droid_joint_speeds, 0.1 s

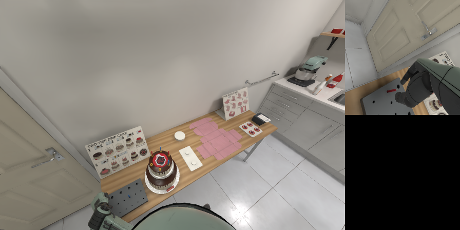R joints -80 -3 94 -21 -57 10, 217 460 879, 24 -8 -97, 32 95 0, 15, tips 19 33 149, 20 80 150, 8 53 89, -13 49 80. Torso joints 829. Base. Head 13 42. Camera 111 19 1816, 72 17 -67, 22 -97 0

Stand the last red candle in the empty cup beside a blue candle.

[0.00, 0.02, -0.17, -0.04, 0.14, 0.06, 0.93, 0.000, 0.010, 0.000, 0.010, -0.020, 0.000, 0.000, 0.000, 0.000, 0.000, 0.000, 0.000, 0.000, 0.000, 0.000, 0.00, 0.00, 0.00]
